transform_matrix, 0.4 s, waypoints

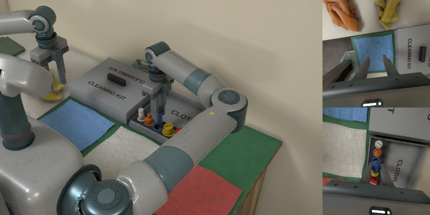R 616 26 89, 0 0 -100, 100 0 0, 29. L 441 353 188, 0 -1 -100, 100 0 0, 49. Base. Camera -268 -618 1048, 62 44 -65, 58 -81 0
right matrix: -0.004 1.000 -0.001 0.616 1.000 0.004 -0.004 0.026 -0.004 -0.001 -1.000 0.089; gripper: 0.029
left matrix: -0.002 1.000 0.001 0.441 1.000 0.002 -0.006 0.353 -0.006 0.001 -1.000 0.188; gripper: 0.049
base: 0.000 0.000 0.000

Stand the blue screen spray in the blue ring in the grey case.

right matrix: -0.004 1.000 0.002 0.616 1.000 0.004 0.001 0.027 0.001 0.002 -1.000 0.073; gripper: 0.023
left matrix: -0.001 1.000 0.002 0.441 1.000 0.001 -0.005 0.352 -0.005 0.002 -1.000 0.188
base: 0.000 0.000 0.001
